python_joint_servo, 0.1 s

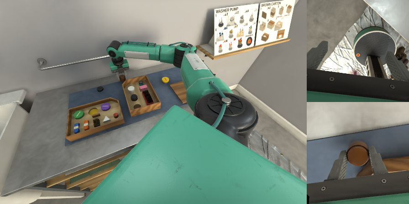R joints 76 52 -80 81 75 -84 56, 680 -422 63, 13 -6 -99, -46 -89 0, 41. L joints 101 62 -69 116 110 -115 60, 447 306 345, 0 0 -100, 0 -100 0, 110. Torso joints 575. Base. Head -50 50. Camera 91 -70 566, 42 -48 -77, -76 -64 -1
right.servo_j([1.335, 0.914, -1.388, 1.410, 1.309, -1.469, 0.969])
right.gripper.move(0.041)
left.servo_j([1.766, 1.079, -1.203, 2.024, 1.923, -2.002, 1.043])
left.gripper.move(0.110)
torso.move(0.575)
base.move(0.000, 0.000, 0.000)
head.move(-0.870, 0.875)

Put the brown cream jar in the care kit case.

right.servo_j([1.375, 0.952, -1.371, 1.495, 1.334, -1.528, 0.980])
right.gripper.move(0.029)
left.servo_j([1.767, 1.078, -1.202, 2.025, 1.924, -2.002, 1.045])
